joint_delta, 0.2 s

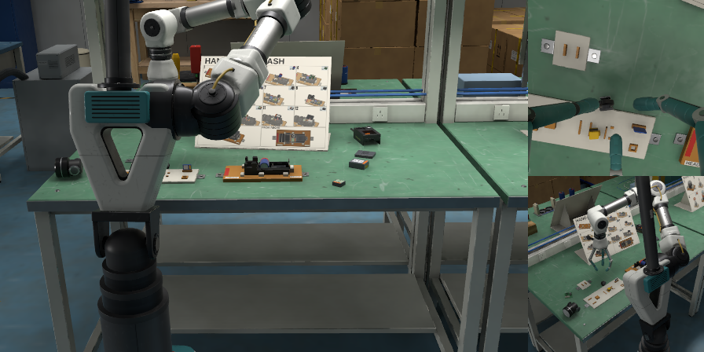R joints 142 27 -111 113 -60 77 1, 431 -9 913, 0 -1 -100, -27 -96 1, 47, tips 0 -30 200, 26 15 200, -26 15 200. Torso joints 178. Base. Camera -1201 -416 1398, 93 8 -35, 8 -100 -2

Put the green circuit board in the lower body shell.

R487374510397528479574501t500500500i500500500m500500500 B500500500
